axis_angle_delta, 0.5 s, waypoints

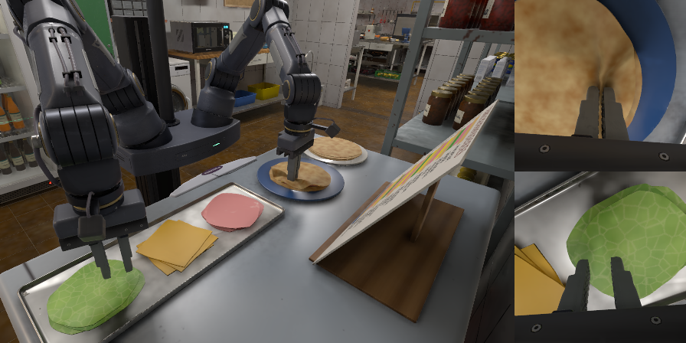R 538 -465 40, 0 1 -100, -34 -94 0, 21. L 554 -5 31, 0 0 -100, 11 -99 0, 3. Base. Camera 920 -577 402, -57 67 -48, 75 66 4

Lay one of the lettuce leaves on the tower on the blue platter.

right position: 0.1 0.2 0.0; rotation: -0.49 -0.13 0.86 0.2
left position: 0.0 0.1 -0.3; rotation: 0.59 0.72 0.36 0.1; gripper: 0.5
